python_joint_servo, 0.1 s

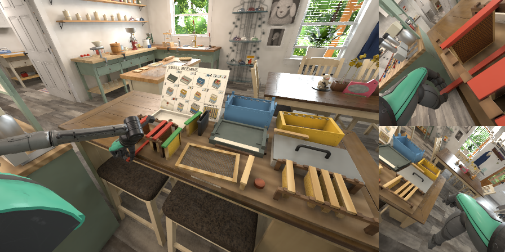R joints 11 82 36 118 87 -100 23, 369 -399 1267, -1 0 -100, 100 0 -1, 96, tips 15 -12 123, 21 106 124, 4 106 125, -13 107 122, -28 104 102. L joints 56 81 -72 109 47 -93 121, 397 482 938, 0 -1 -100, -3 -100 1, 11, tips 16 -35 124, 24 -61 125, 6 -60 125, -10 -41 58, -22 -42 52. Torso joints 335. Base. Head 26 32. Camera 100 39 1410, 74 37 -56, 44 -90 -2
right.servo_j([0.185, 1.425, 0.626, 2.055, 1.513, -1.743, 0.398])
right.gripper.move(0.096)
right.move_thumb(0.015, -0.012, 0.123)
right.move_index(0.021, 0.106, 0.124)
right.move_middle(0.004, 0.106, 0.125)
right.move_ring(-0.013, 0.107, 0.122)
right.move_little(-0.028, 0.104, 0.102)
left.servo_j([0.985, 1.418, -1.253, 1.909, 0.817, -1.627, 2.104])
left.gripper.move(0.011)
left.move_thumb(0.016, -0.035, 0.124)
left.move_index(0.024, -0.061, 0.125)
left.move_middle(0.006, -0.060, 0.125)
left.move_ring(-0.010, -0.041, 0.058)
left.move_little(-0.022, -0.042, 0.052)
torso.move(0.335)
base.move(0.000, 0.000, 0.000)
head.move(0.452, 0.558)

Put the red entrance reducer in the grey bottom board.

left.servo_j([0.968, 1.463, -1.256, 1.959, 0.824, -1.615, 2.123])
left.gripper.move(0.000)
left.move_thumb(0.016, -0.039, 0.123)
left.move_index(0.023, -0.059, 0.124)
left.move_middle(0.006, -0.057, 0.124)
left.move_ring(-0.011, -0.042, 0.057)
left.move_little(-0.021, -0.042, 0.052)
